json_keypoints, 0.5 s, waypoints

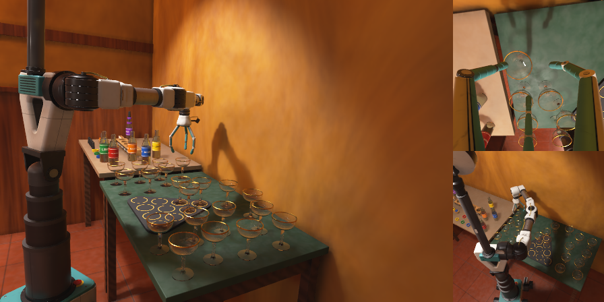R 738 -71 174, 4 2 -100, -88 -47 -5, 103, tips 0 -58 199, 50 29 200, -50 29 199. Base. Camera -574 -1139 534, 84 50 -20, 52 -85 7
{"arm": {"points": [733.3, -73.3, 293.9, 792.9, -42.0, 177.0, 683.9, -99.5, 171.1], "thumb": [0.0, -58.0, 199.2], "index": [50.4, 29.1, 199.7], "middle": [-50.2, 29.2, 199.3]}, "base": [0.0, 0.0, 0.000]}

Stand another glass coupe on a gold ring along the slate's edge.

{"arm": {"points": [758.3, -48.3, 268.0, 820.1, -17.2, 152.0, 710.6, -74.9, 144.4], "thumb": [0.0, -58.2, 199.2], "index": [50.7, 29.3, 199.7], "middle": [-50.4, 29.5, 199.3]}}
